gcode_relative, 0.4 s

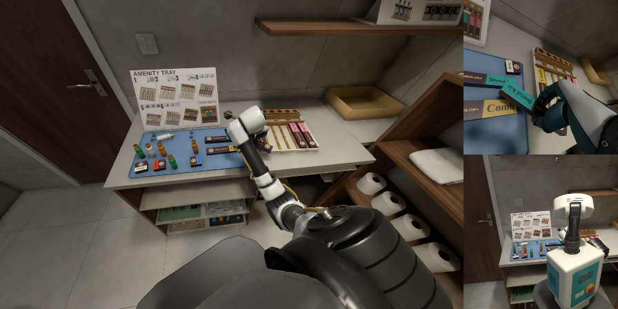R 466 -408 83, 1 -1 -100, 55 -83 1, 26, tips 16 28 124, 21 70 126, 3 69 129, -10 40 66, -21 39 60. Base. Head -32 47. Camera 81 -46 579, 55 -36 -76, -52 -85 2

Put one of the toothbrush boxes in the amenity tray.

G91 G1 X-5.9 Y-80.3 Z-0.2 A-0.1 B-0.1 C-20.5 S11.5
